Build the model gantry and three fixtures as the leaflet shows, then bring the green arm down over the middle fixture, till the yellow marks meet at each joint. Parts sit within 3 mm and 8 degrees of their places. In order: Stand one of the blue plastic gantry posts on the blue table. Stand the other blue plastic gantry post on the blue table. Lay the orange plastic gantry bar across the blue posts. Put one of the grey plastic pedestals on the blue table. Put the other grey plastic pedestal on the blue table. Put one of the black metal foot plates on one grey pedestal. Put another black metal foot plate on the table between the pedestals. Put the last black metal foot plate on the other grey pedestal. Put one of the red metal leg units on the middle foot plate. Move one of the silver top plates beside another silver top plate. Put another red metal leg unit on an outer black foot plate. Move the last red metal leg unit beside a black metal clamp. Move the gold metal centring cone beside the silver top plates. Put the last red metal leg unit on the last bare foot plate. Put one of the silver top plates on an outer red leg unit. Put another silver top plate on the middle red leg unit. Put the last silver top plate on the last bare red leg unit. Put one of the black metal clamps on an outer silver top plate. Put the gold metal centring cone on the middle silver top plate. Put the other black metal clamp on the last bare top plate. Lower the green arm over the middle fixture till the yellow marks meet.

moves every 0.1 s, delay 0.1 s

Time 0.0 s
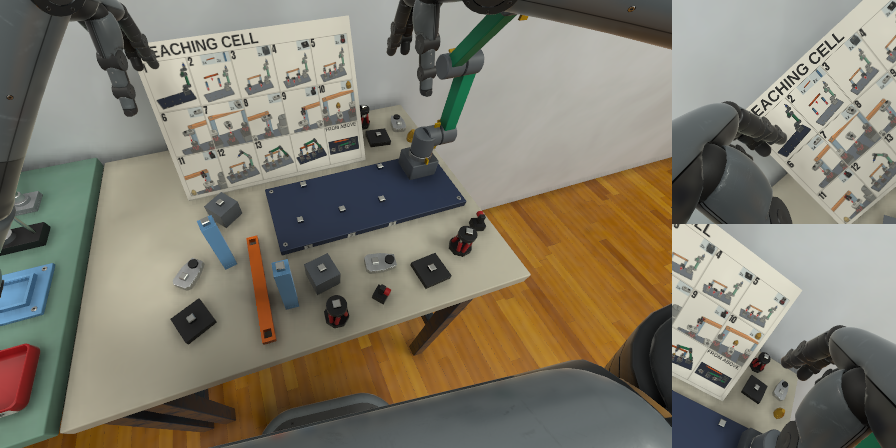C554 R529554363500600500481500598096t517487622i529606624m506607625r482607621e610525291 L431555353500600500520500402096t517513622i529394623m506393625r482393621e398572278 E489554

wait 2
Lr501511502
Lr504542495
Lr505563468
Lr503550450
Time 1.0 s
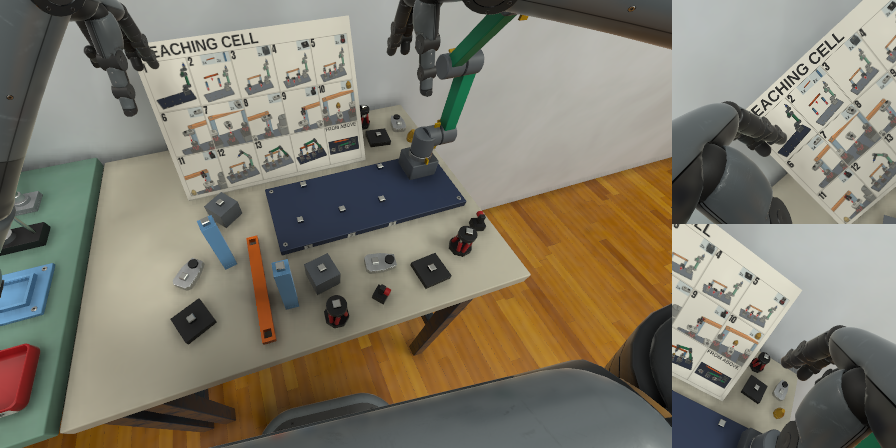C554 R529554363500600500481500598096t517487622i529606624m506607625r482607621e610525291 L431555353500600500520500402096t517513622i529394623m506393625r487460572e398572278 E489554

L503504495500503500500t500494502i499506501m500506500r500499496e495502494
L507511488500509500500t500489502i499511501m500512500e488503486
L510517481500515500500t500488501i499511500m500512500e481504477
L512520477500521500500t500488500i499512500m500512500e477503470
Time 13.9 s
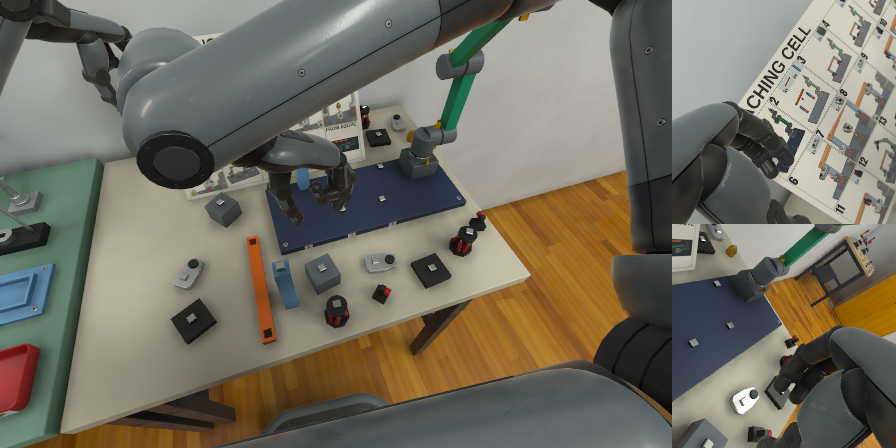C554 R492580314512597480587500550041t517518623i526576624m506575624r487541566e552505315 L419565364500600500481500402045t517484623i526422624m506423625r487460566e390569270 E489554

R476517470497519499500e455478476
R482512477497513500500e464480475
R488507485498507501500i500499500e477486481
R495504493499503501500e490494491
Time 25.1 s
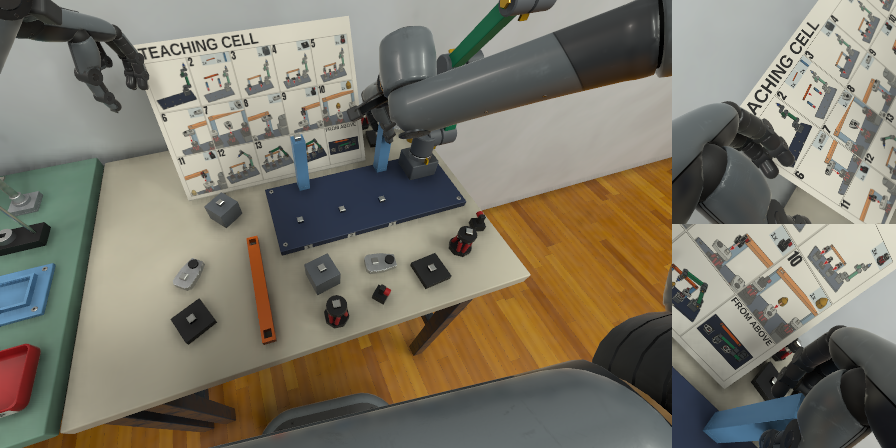C554 R525597381527596508467501594031t517522623i526570625m506570625r487542559e589513307 L417565363500600500483501402045t517484623i526422624m506423625r487460566e389569269 E489554

Rr500499505
R500493500t500499500i500502500m500502500r500499504
R500480500
R498465497500498500500r500500501
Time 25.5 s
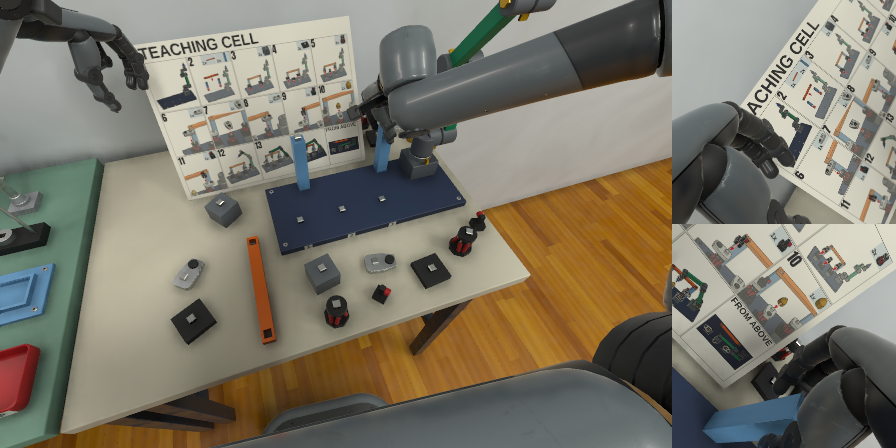C554 R525596381527596508467501594036t517520623i526573625m506574625r487540565e590513306 L417565363500600500483501402045t517484623i526422624m506423625r487460566e389569269 E489554

R495453493500494501500e508483483
R486460482499488502500e510485482
R474482465498483503500e510493487
R467504456498478503500e509500492
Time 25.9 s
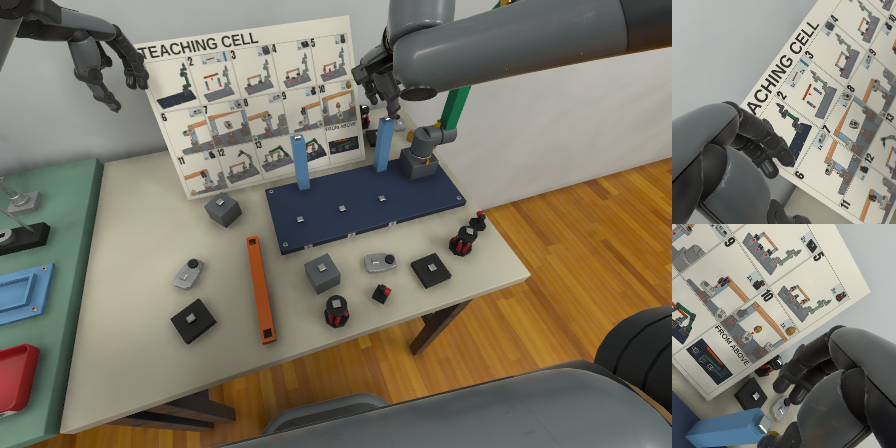C554 R522579378524596511458501591039t517519623i526574625m506575625r487540566e593507300 L417565364500600500483501402045t517484623i526422624m506423625r487460566e389569270 E489554

R464518454497474504500e506504497
R464524454496472504500e503506502
R464526454495470504500e499506505
R464526454494469504500e494505509
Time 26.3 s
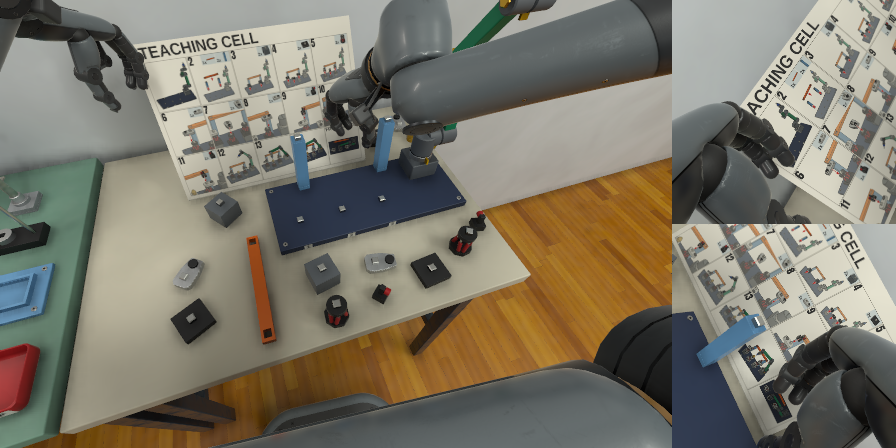C554 R507585358515598514428501569039t517519623i526574625m506575625r487540566e596508299 L417565364500600500483501402045t517484623i526422624m506423625r487460566e389569269 E489554

R464526454494468504500e488503512
R464525455494468503500e480500516
R464526455494469502500e473497519
R463526454494470502500e464497522
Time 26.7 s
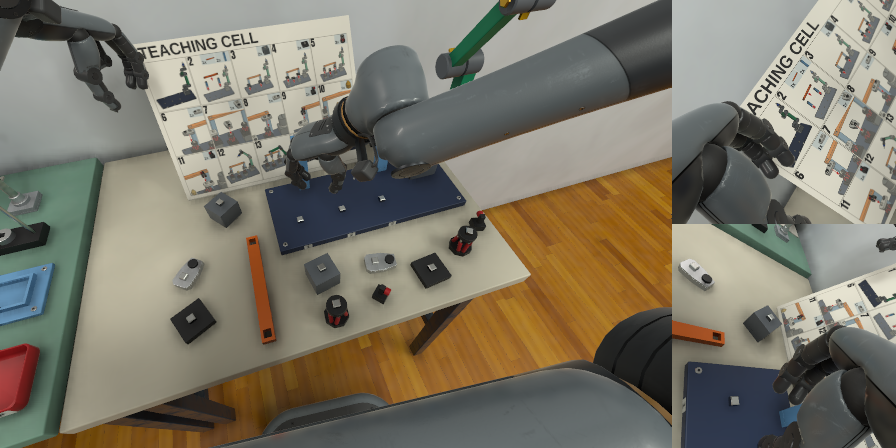C554 R491595338504599511404501529039t517519623i526574625m506575625r487540566e590509304 L417565364500600500483501402045t517484623i526422624m506423625r487460566e389569270 E489554

R463526454494472501500
R464524456495476500500
R467522460496481500500
R473519466496486500500e466512515
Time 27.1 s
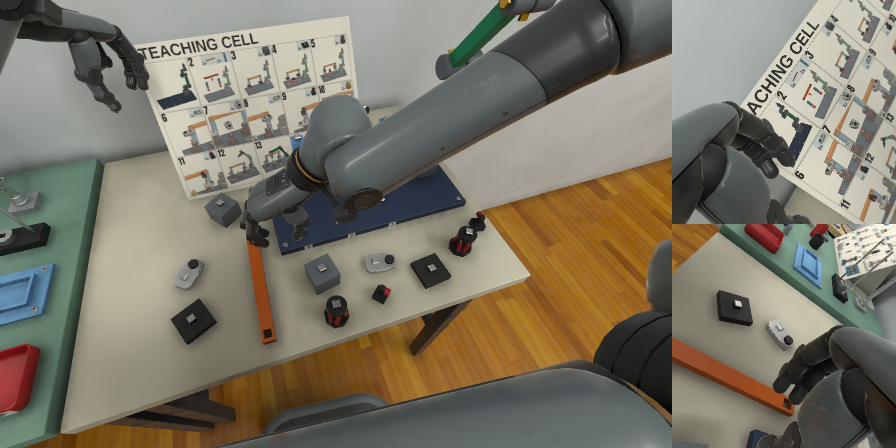C554 R475606319501600504401501487039t517519623i526574625m506575625r487540566e573509313 L417565363500600500483501401045t517484623i526422624m506423625r487460566e389569269 E489554

R480514475497490501500e474508509
R488508485499494501500e484505505
R495503493e494503502
hold
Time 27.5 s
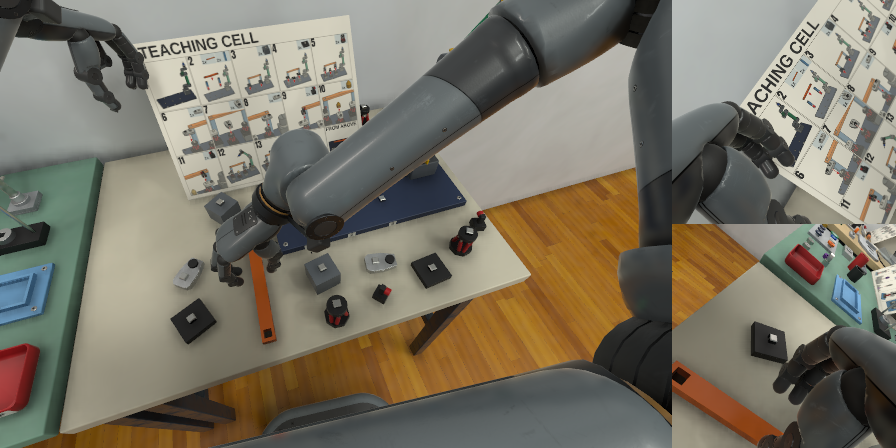C554 R466612307500600500404500471039t517519623i526574625m506575625r487540566e562513317 L417565363500600500483501402045t517484623i526422624m506423625r487460566e389569269 E489554

hold
hold
hold
hold
R500500501
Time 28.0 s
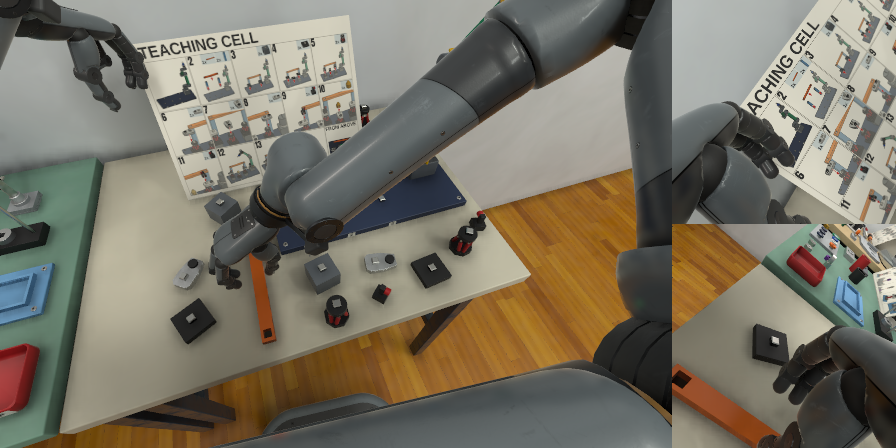C554 R466612307500600500404500471039t517519623i526574625m506575625r487540566e561513318 L417565364500600500483501402045t517484623i526422624m506423625r487460566e389569270 E489554

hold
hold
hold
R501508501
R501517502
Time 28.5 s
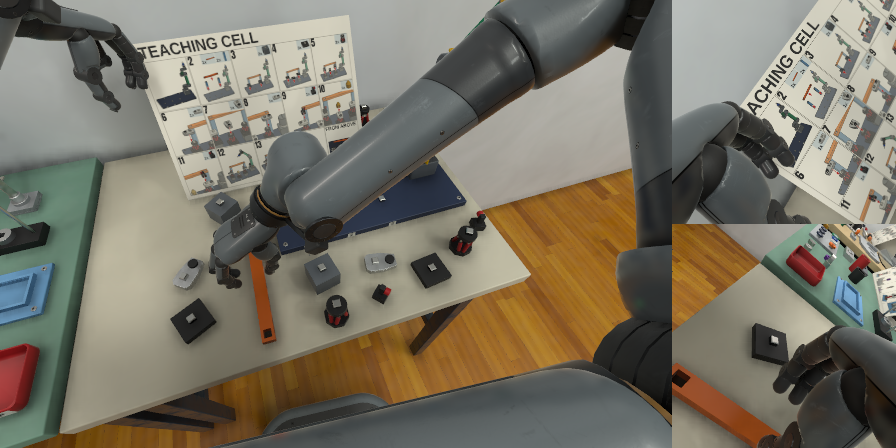C554 R466612307500600500404500471039t517519623i526574625m506575625r487540566e561513318 L417565363500600500483501402045t517484623i526422624m506423625r487460566e389569269 E489554

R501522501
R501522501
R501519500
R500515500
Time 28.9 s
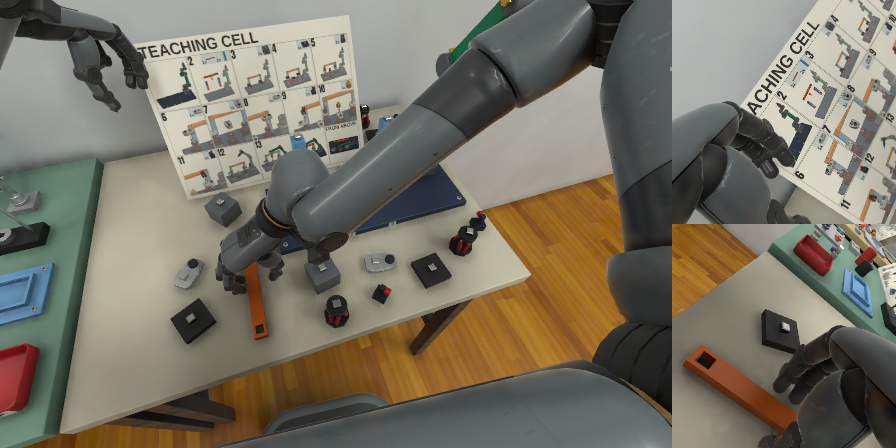C554 R466621308500600500404500471039t517519623i526574625m506575625r487540566e560519320 L417565363500600500483501402045t517484623i526422624m506423625r487460566e389569269 E489554

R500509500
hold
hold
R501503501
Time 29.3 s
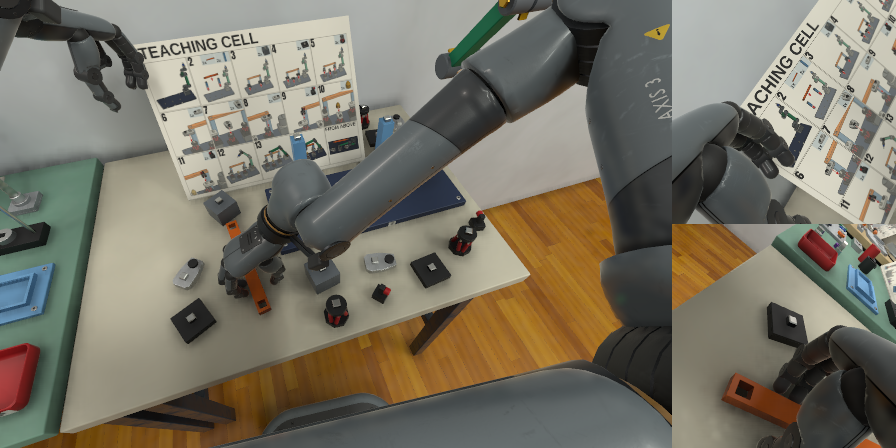C554 R466624308500600500404500471040t517518623i526574624m506575625r487540566e560523322 L417565364500600501483501402045t517484623i526422624m506423625r487460566e389569270 E489554

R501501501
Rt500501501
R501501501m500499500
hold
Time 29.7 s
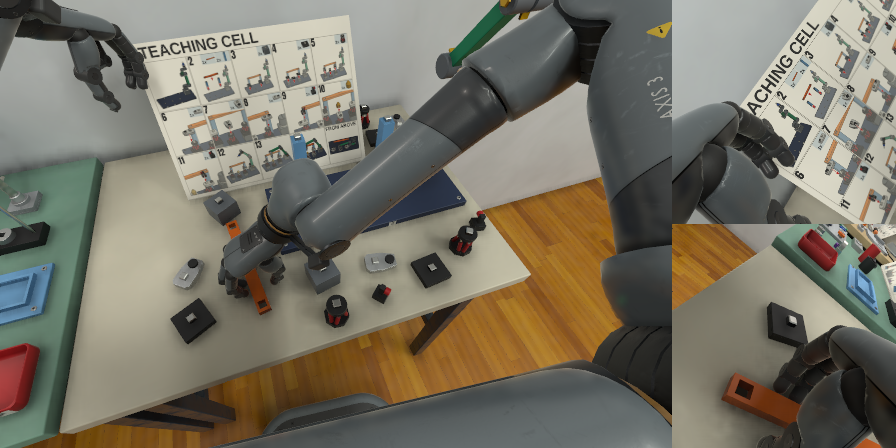C554 R466624308500600500404500471039t517519623i526574624m506575625r487540566e560522321 L417565364500600501483501402045t517484623i526422624m506423625r487460566e389569270 E489554

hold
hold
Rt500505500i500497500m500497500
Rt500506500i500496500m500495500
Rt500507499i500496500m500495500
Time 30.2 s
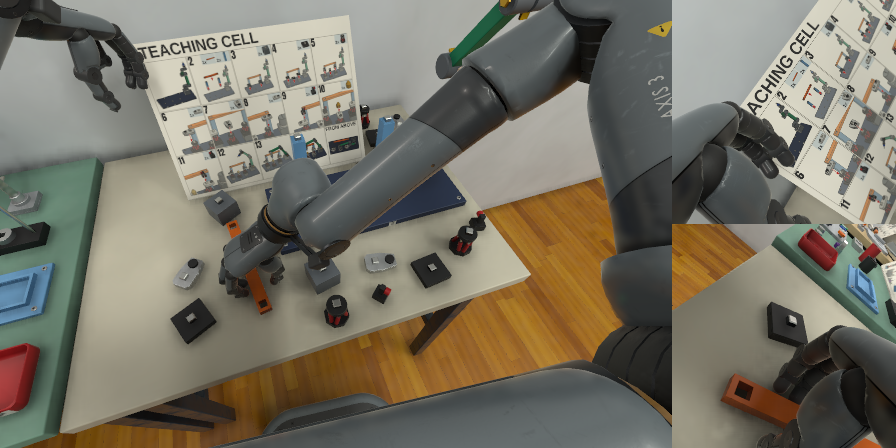C554 R466623308500600500404500471037t517520624i526574625m506574625r487540566e560522321 L417565364500600501483501402045t517484623i526422624m506423625r487460566e389569270 E489554

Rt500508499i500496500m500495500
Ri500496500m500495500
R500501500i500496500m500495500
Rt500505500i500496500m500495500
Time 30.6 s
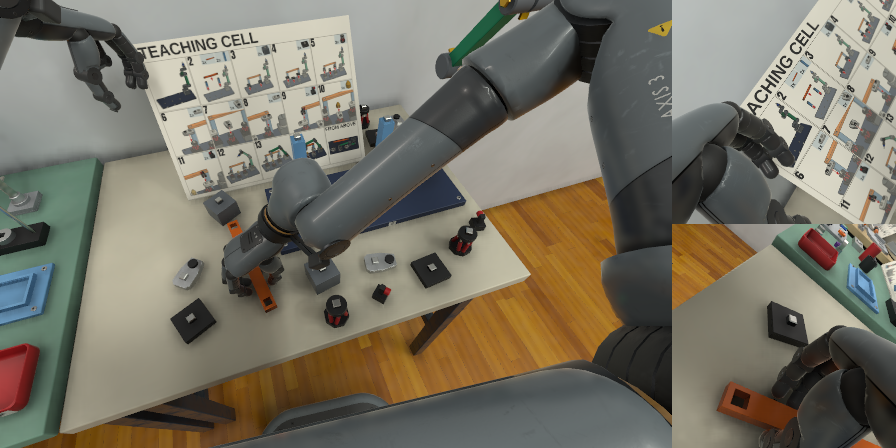C554 R466623308500600500404500471027t517524624i525568625m506567625r487540566e560522321 L417565364500600501483501402045t517484623i526422624m506423625r487460566e389569270 E489554

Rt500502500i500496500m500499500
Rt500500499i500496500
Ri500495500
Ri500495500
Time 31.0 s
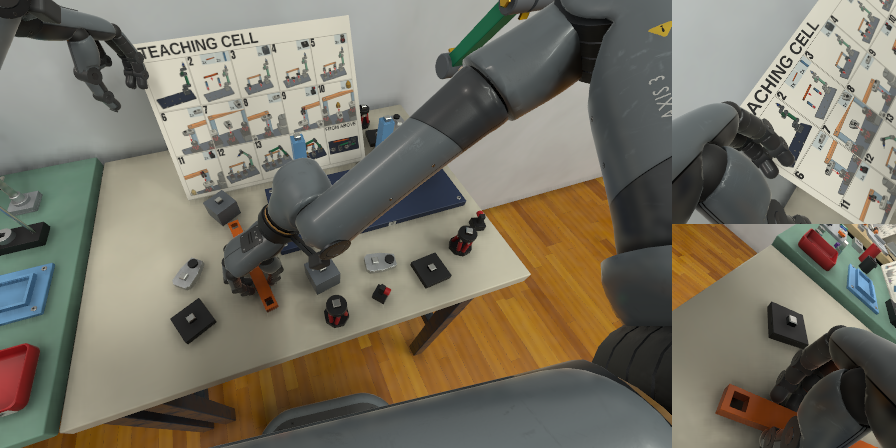C554 R466623308500600500404500471023t516525624i525563625m506565625r487540566e560522321 L417565364500600501483501402045t517484623i526422624m506423625r487460566e389569270 E489554

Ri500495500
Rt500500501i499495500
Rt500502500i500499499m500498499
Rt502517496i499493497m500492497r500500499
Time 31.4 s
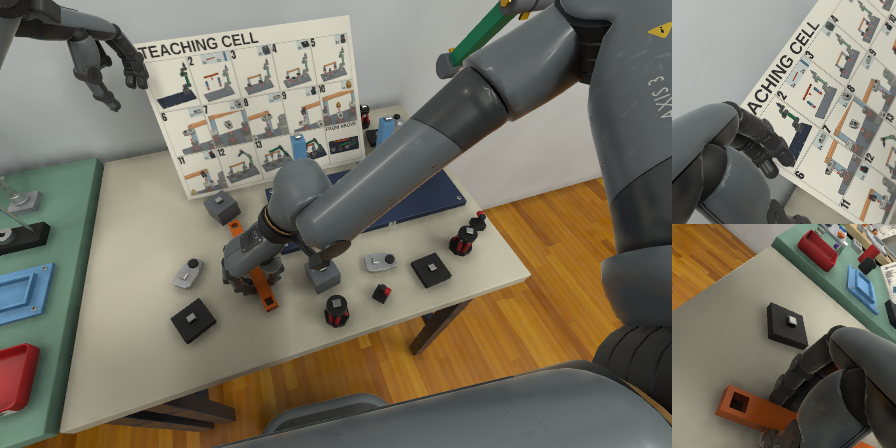C554 R466623308500600500404500471022t516524623i525560625m506565625r487540566e560522321 L417565364500600501483501402045t517484623i526422624m506423625r487460566e389569270 E489554

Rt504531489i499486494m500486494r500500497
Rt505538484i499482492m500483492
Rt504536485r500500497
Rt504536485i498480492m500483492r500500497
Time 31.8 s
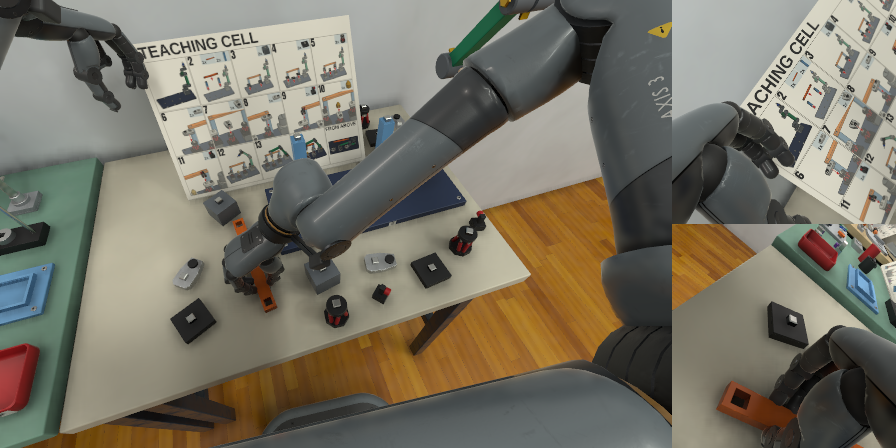C554 R466624308500600500404500471016t517527623i525559624m506562624r487540564e560522321 L417565364500600500483501402045t517484623i526422624m506423625r487460566e389569270 E489554

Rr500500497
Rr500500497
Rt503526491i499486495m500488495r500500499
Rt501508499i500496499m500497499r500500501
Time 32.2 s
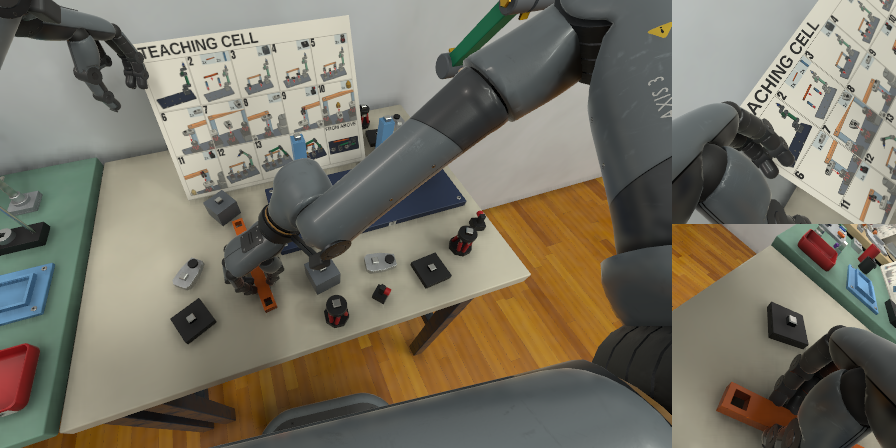C554 R466624308500600500404500471016t516527623i525558625m506562624r487540560e560522321 L417565364500600501483501402045t517484623i526422624m506423625r487460566e389569270 E489554

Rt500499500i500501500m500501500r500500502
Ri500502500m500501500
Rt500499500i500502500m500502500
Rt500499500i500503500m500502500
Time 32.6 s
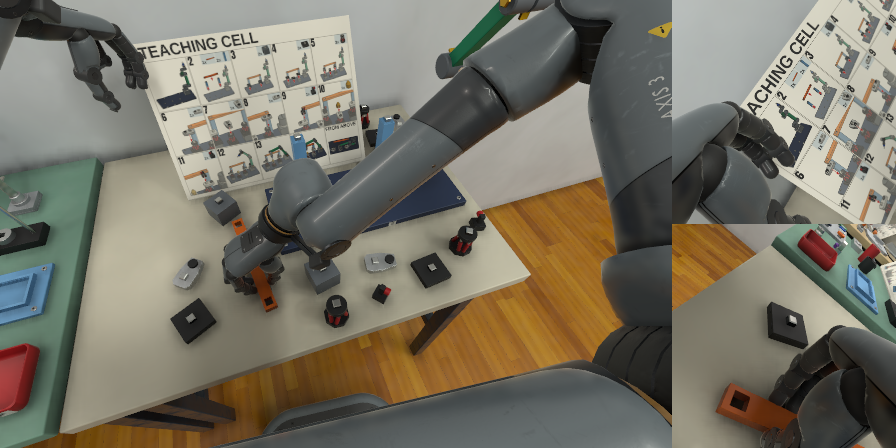C554 R466624308500600500404500471020t516525623i525560625m506564624r487540562e560522321 L417565364500600501483501402045t517484623i526422624m506423625r487460566e389569270 E489554

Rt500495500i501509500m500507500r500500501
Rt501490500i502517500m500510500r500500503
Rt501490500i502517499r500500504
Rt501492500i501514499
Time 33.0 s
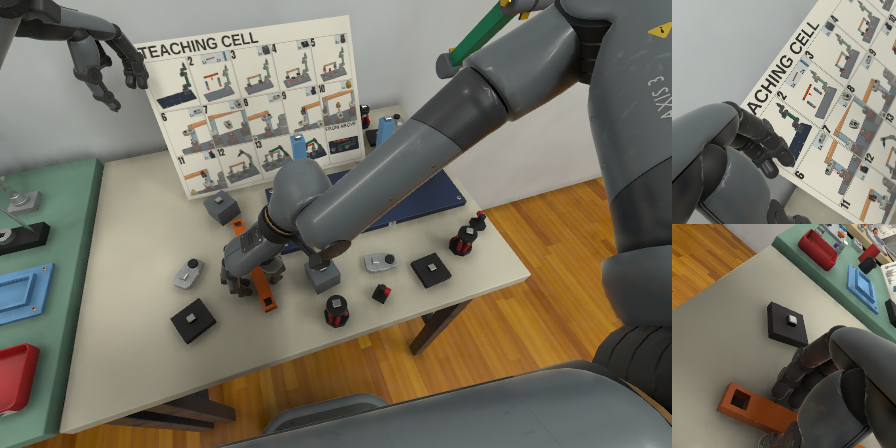C554 R466624308500600500404500471036t516519623i526571624m506572624r487540564e560522321 L417565364500600500483501402045t517484623i526422624m506423625r487460566e389569270 E489554

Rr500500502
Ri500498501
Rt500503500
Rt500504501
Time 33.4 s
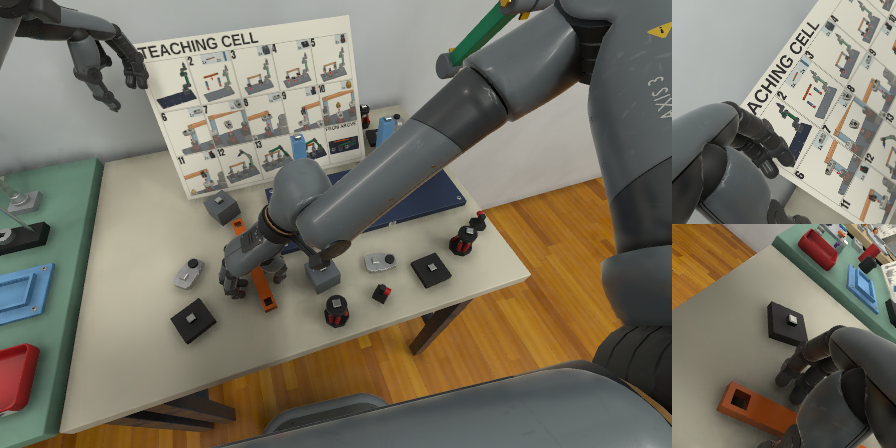C554 R466624308500600500404500471046t517514623i527579624m506574624r487540566e560522321 L417565364500600500483501402045t517484623i526422624m506423625r487460566e389569270 E489554

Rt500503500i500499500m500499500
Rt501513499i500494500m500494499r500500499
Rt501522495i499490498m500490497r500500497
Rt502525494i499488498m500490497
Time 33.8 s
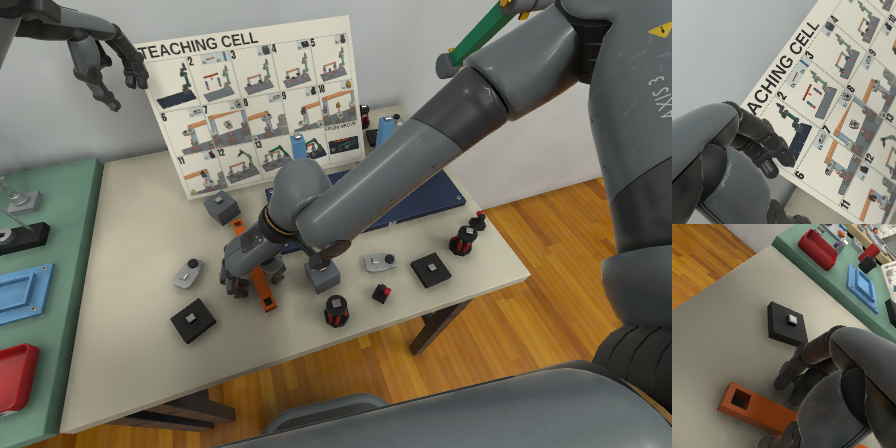C554 R466624308500600500404500471033t517523623i526575625m506571624r487540566e560522321 L417565364500600501483501402045t517484623i526422624m506423625r487460566e389569270 E489554

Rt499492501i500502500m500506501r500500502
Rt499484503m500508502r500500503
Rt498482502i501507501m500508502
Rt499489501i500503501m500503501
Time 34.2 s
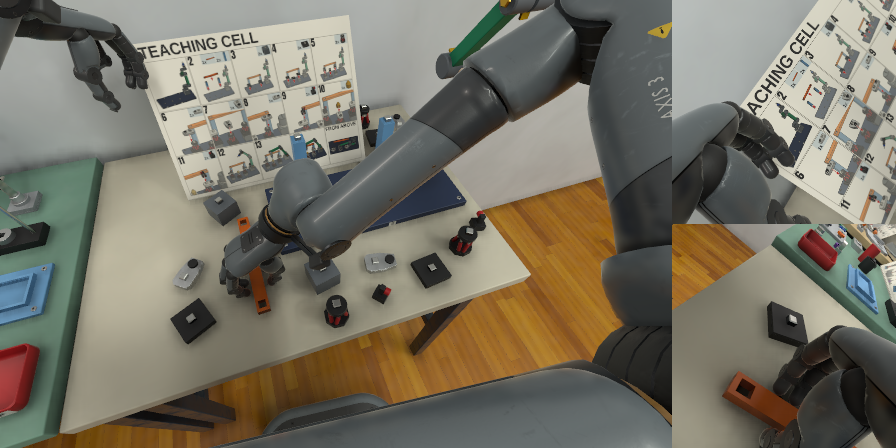C554 R466624308500600500404500471035t517522623i526574624m506574624r487540566e560522321 L417565364500600500483501402045t517484623i526422624m506423625r487460566e389569270 E489554

Rm500499500
R500499500i500499500
R500493500t500500501
R500485500t501503500e495480494
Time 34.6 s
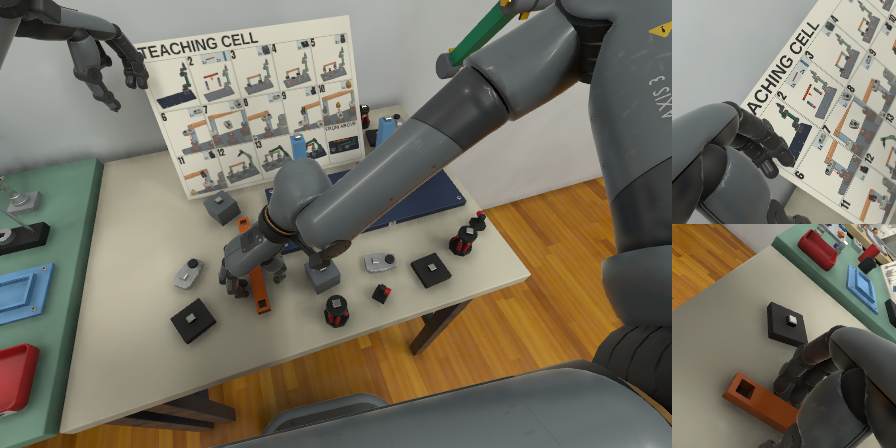C554 R466623308500600500404500471044t516514624i526575625m506575625r487540567e560522321 L417565363500600500483501402045t517484623i526422624m506423625r487460566e389569269 E489554

R500480500t501504500
R500480499t500504499
R500483499
R500486500t500501500
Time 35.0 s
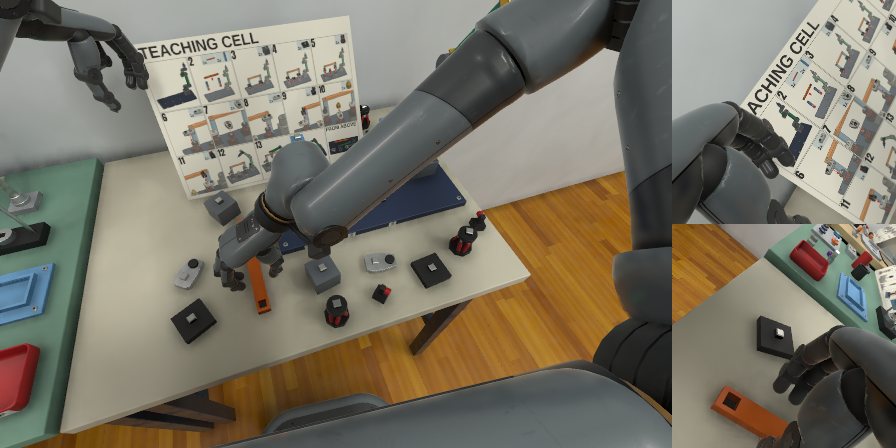C554 R466615308500600500404500471040t517518624i526574625m506575625r487540567e559513318 L417565364500600501483501402045t517484623i526422624m506423625r487460566e389569270 E489554

hold
R500498500
hold
hold
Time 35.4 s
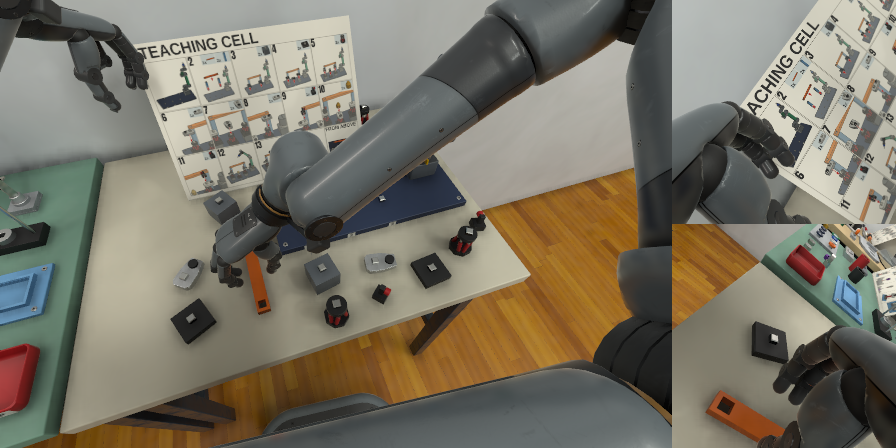C554 R466613308500600500404500471039t517519624i526574625m506575625r487540567e561512317 L417565363500600500483501402045t517484623i526422624m506423625r487460566e389569269 E489554

R499500507500497500500
R497499514500495500500
R497498515500495500500
R498499513500495500500
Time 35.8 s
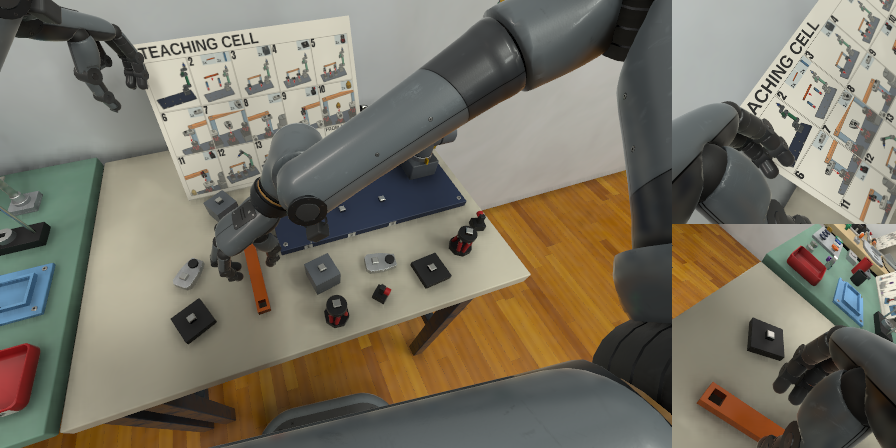C554 R466612312500600500406500467039t517519624i526574625m506575625r487540567e562516319 L417565364500600501483501402045t517484623i526422624m506423625r487460566e389569270 E489554

R499499507
hold
R500500500
hold
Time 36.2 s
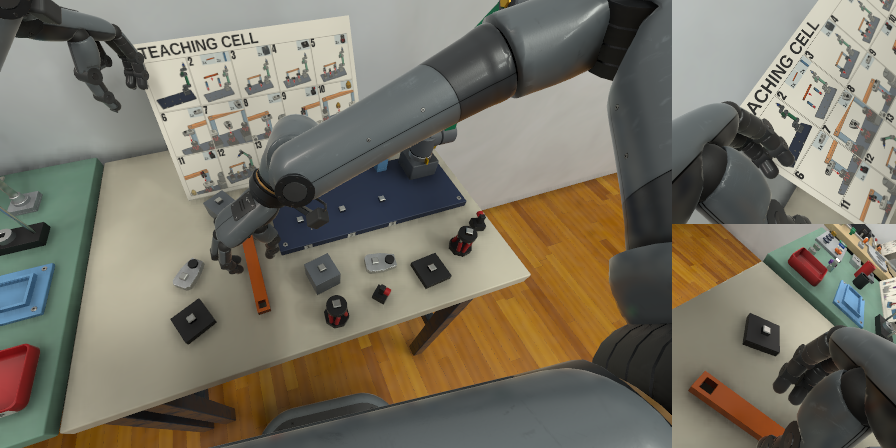C554 R465612314500600500407500463039t517519624i526574625m506575625r487540567e564520320 L417565363500600500483501402045t517484623i526422624m506423625r487460566e389569269 E489554

R500501500
R498508499500501500500e493499501
R496516497500502500500e487499502
R496521497e485503503
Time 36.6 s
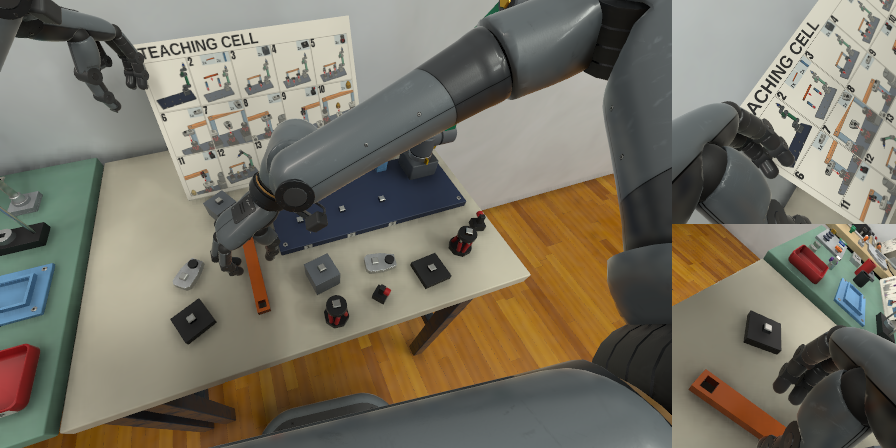C554 R465615314500600500407500464039t517519624i526574625m506575625r487540567e563520320 L417565363500600500483501402045t517484623i526422624m506423625r487460566e389569269 E489554

R497522498500501500500e486504503
R499519500
R500514500
R501508500
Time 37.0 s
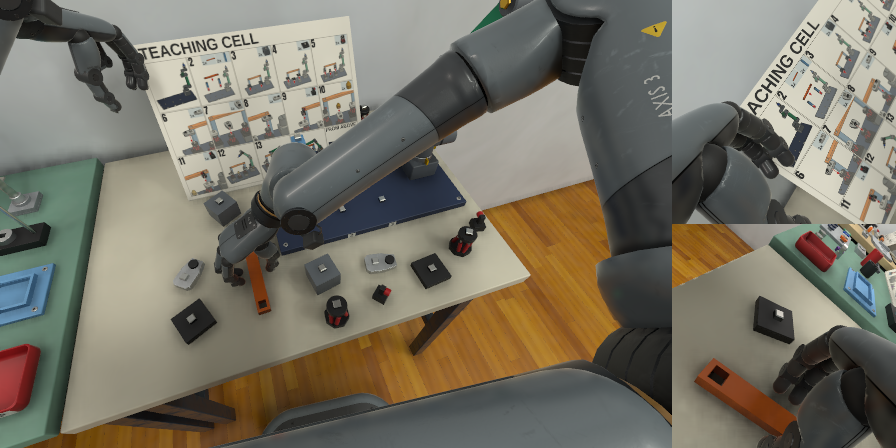C554 R464623313500600500406500466039t517519624i526574625m506575625r487540567e557522321 L417565363500600500483501401045t517484623i526422624m506423625r487460566e389569269 E489554

R501503500
hold
hold
Rt500505500i500496500m500495500
hold
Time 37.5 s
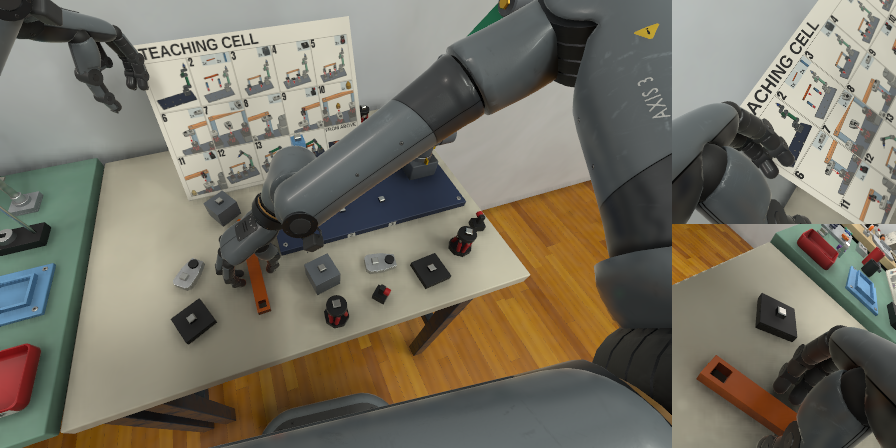C554 R463624313500600500406500466039t517519624i526574624m506574625r487540567e556523322 L417565364500600501483501402045t517484623i526422624m506423625r487460566e389569269 E489554

Ri500495500m500495500
Rt500506500i500496500m500495500
Ri500496500m500495500
Rt500506500i500495500m500495500
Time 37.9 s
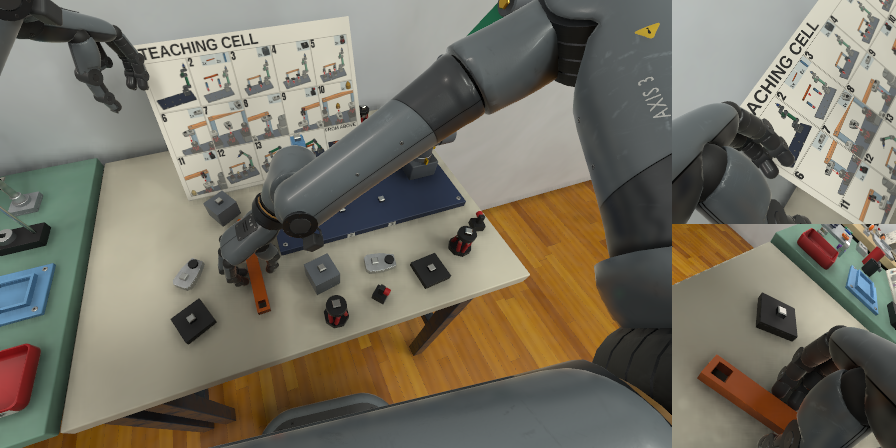C554 R464624314500600500406501466031t517520624i525569625m506567625r487540567e556523322 L417565364500600501483501402045t517484623i526422624m506423625r487460566e389569270 E489554

Rt500507499i500495500m500495500
Rt500508499i500495500m500495500
Rt500508499i500495500m500495500
Ri500495500m500495500
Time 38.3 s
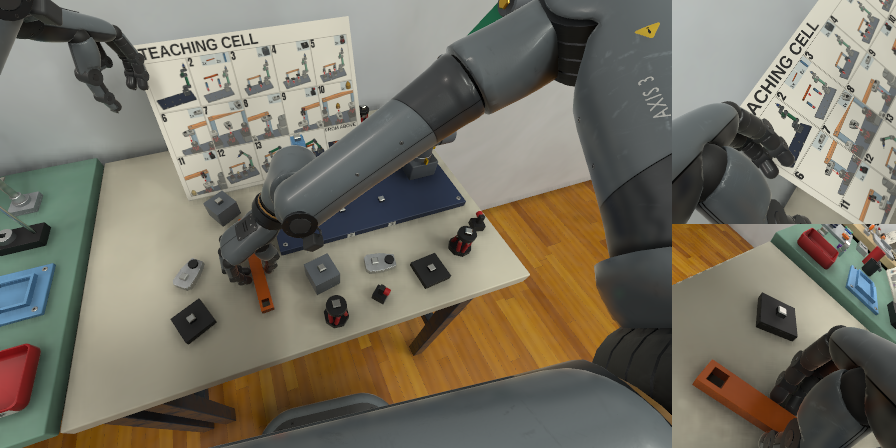C554 R464624314501600500406501466022t516523624i525563625m506561625r487540567e556522322 L417565364500600501483501402045t517484623i526422624m506423625r487460566e389569270 E489554

Rt501501500i500495500m500499500
Ri500495500
Rt501510498i500497499m500496498
Rt502525493i499491496m500489495r500500497
Rt504537486i499484493m500483492
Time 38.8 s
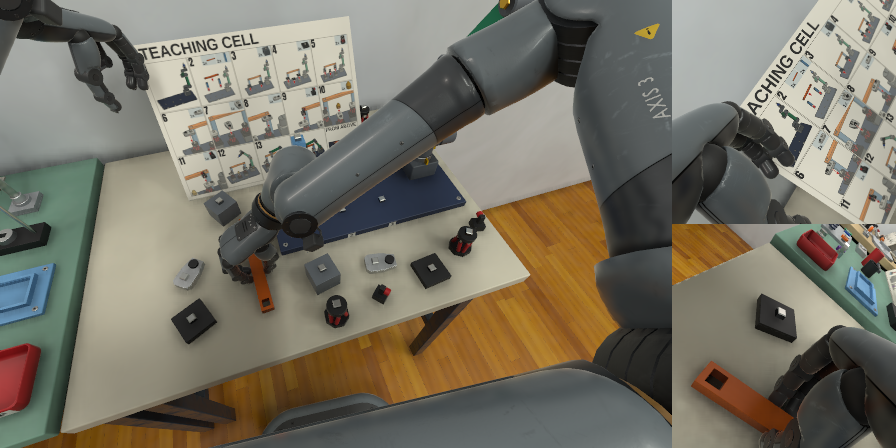C554 R463624313500600500406500466018t516524624i525559625m506559625r487540567e557523322 L417565364500600501483501402045t517484623i526422624m506423625r487460566e389569270 E489554

Rt505540483i499482492m500482490r500500497
Ri499482492r500500497
Rm500481490r500500497
Rr500500497
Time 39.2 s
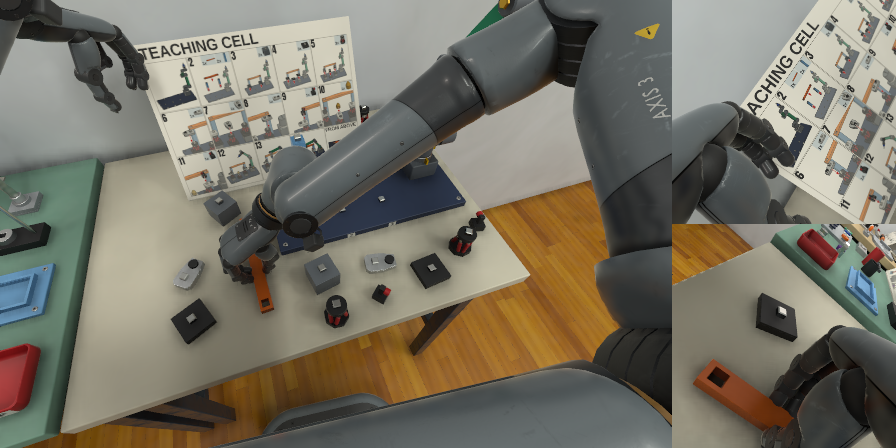C554 R464624313500600500406500466015t516526623i525558624m506558624r487540562e557523322 L417565364500600501483501402045t517484623i526422624m506423625r487460566e389569270 E489554

Rr500500497
hold
R501496501500501500500r500501498
R503484502500502500500
